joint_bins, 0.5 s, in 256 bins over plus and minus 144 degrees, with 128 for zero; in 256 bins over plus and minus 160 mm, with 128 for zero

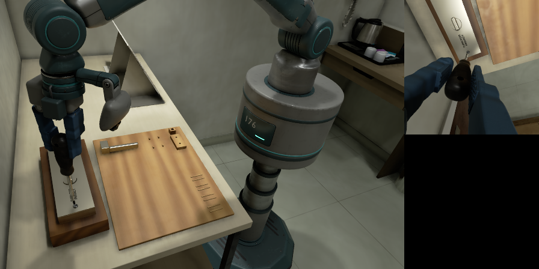R joints 1 55 58 0 65 -40, 760 -16 252, 4 0 -100, -63 78 -3, 31. Torso joints 302. Base. Camera 881 483 658, -56 -58 -59, -77 63 11

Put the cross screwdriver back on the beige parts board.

131 122 137 136 125 138 63 128 128 128 128
